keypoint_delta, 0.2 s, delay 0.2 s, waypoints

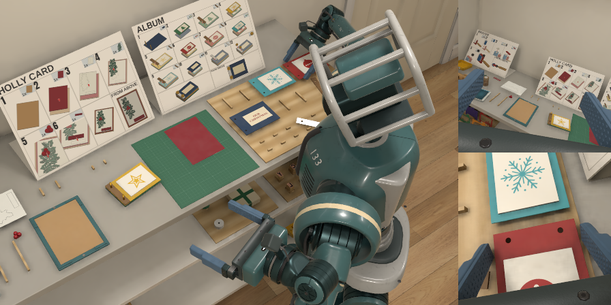R 248 1441 1659, -53 76 -37, -58 -1 82, 99. L -15 961 655, -82 7 57, 57 -1 82, 110. Base. Camera 2287, 1 75 66, 100 -1 0

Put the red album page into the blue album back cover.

R500500501492499511509499486 L500500500 B500500500
